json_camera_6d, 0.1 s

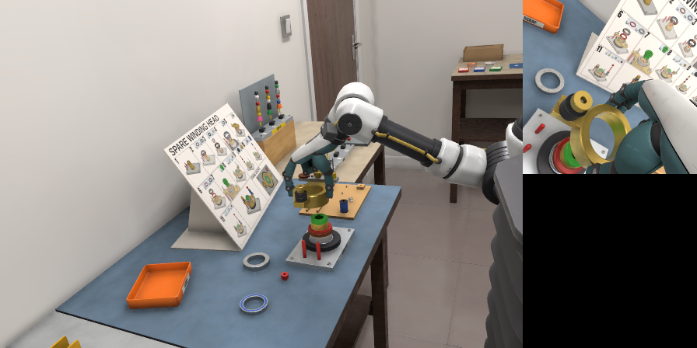R 110 38 1013, 12 92 37, -89 -7 46, 71, tips 15 4 125, 24 90 126, 6 91 126, -10 42 56, -22 42 51. Base. Camera 567, -13 -92 -37
{"arm": {"position": [0.110, 0.038, 1.013], "rotation": [-0.447, 0.384, -0.808, -0.886, -0.067, 0.459], "gripper": 0.071, "thumb": [0.015, 0.004, 0.125], "index": [0.024, 0.090, 0.126], "middle": [0.006, 0.091, 0.126], "ring": [-0.010, 0.042, 0.056], "little": [-0.022, 0.042, 0.051]}, "base": [0.000, 0.000, 0.000]}

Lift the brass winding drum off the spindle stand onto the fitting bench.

{"arm": {"position": [0.087, 0.045, 1.036], "rotation": [-0.447, 0.384, -0.808, -0.886, -0.068, 0.458], "gripper": 0.057, "thumb": [0.018, 0.051, 0.115], "index": [0.022, 0.066, 0.124], "middle": [0.006, 0.066, 0.120], "ring": [-0.010, 0.042, 0.057], "little": [-0.022, 0.042, 0.051]}, "base": [0.000, 0.000, 0.000]}
